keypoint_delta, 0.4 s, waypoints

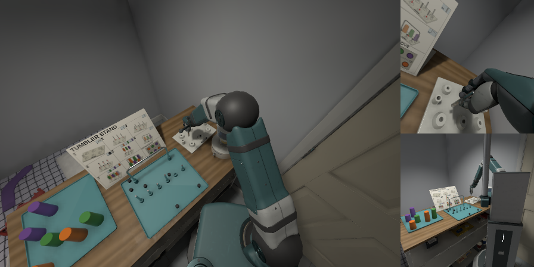R -75 707 568, 0 100 -1, -40 1 91, 0, tips 16 39 123, 25 53 126, 6 53 125. Base. Camera 862, 0 79 61, 100 0 0

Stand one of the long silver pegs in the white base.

R552524658499500496502500507t501508497i498494498m500497498 B500500500
